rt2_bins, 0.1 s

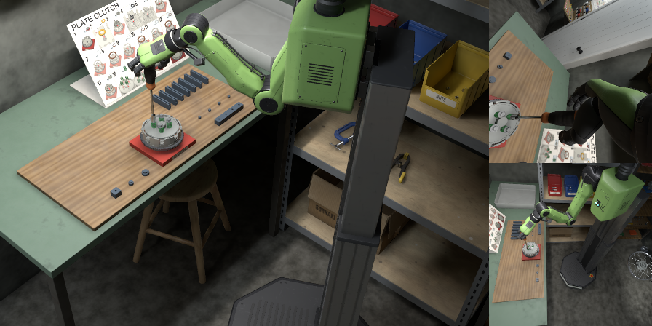R 547 -198 1161, 33 -47 -82, 82 57 0, 53, tips 15 13 124, 24 81 125, 6 81 125, -10 40 66. Base. Camera -8 1325 2317, 12 -72 -69, -98 -20 4

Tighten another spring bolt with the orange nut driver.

0 128 128 128 128 128 128 120 129 131 128 128 126 128 128 126 128 128 128 128 128 128 128
